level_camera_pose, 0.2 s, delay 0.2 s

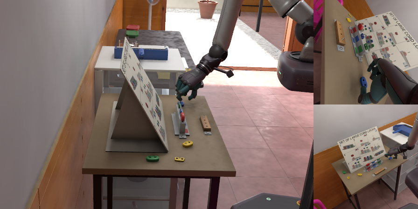R 134 570 1496, -32 95 6, -65 -18 -74, 30, tips 16 16 107, 16 78 108, 6 44 74, -10 40 66, -22 39 59. Base. Camera 1373, 2 37 93, 100 -4 0
R534643624468595506435482426030t500500500i500500500m500500500r500500500l500500500 B500500500

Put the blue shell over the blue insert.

R533642625487599494457489410030i500501500
